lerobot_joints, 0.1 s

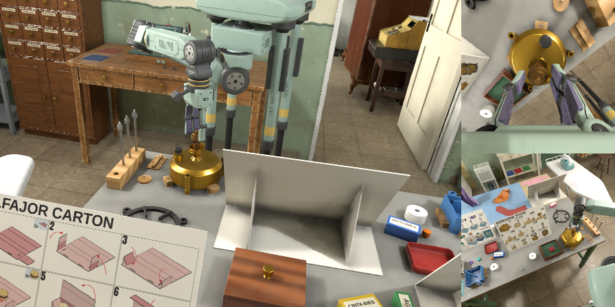R joints 61 112 -73 120 -63 93 97, 607 35 968, 0 0 -100, -55 -84 0, 47. Torso joints 618. Base. Camera 1593 509 1485, -83 -30 -47, -38 92 7
{"j1.pos": 60.6, "j2.pos": 111.5, "j3.pos": -72.9, "j4.pos": 120.1, "j5.pos": -63.0, "j6.pos": 93.0, "j7.pos": 96.6, "grip.pos": 39, "t1.pos": 618.4, "forward.pos": 0.0, "left.pos": 0.0, "turn_left.pos": 0.0}

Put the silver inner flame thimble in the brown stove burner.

{"j1.pos": 60.3, "j2.pos": 113.5, "j3.pos": -69.9, "j4.pos": 119.0, "j5.pos": -59.9, "j6.pos": 94.7, "j7.pos": 97.2, "grip.pos": 39, "t1.pos": 618.4, "forward.pos": 0.0, "left.pos": 0.0, "turn_left.pos": 0.0}
